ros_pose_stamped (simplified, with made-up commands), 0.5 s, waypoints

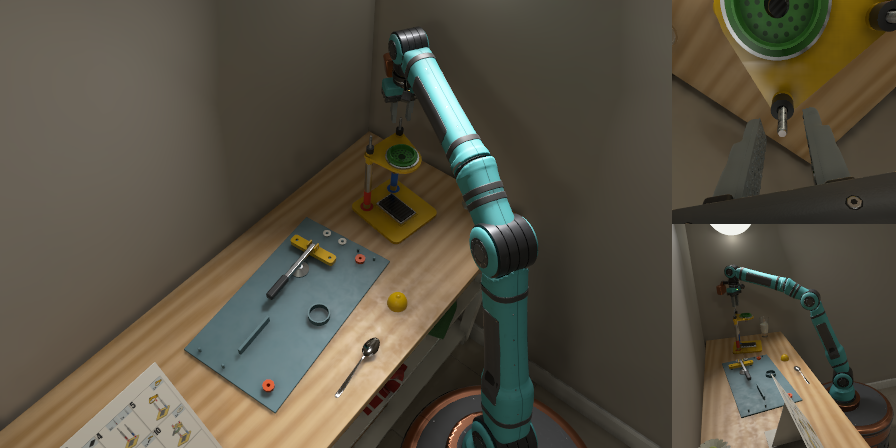R 813 -117 314, 0 0 -100, 31 95 0, 30. Base. Camera -181 640 1347, 56 -31 -77, -49 -87 0
pose: {position: {x: 0.8132, y: -0.1165, z: 0.3138}, orientation: {x: 0.159, y: 0.987, z: 0.000, w: 0.001}}
gripper: {position: 0.0304}
base: {forward: 0.0000, left: 0.0000, turn_left: 0.000}

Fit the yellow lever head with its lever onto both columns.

pose: {position: {x: 0.7413, y: -0.0104, z: 0.3268}, orientation: {x: 0.292, y: 0.955, z: -0.028, w: 0.049}}
base: {forward: 0.0002, left: 0.0002, turn_left: 0.000}
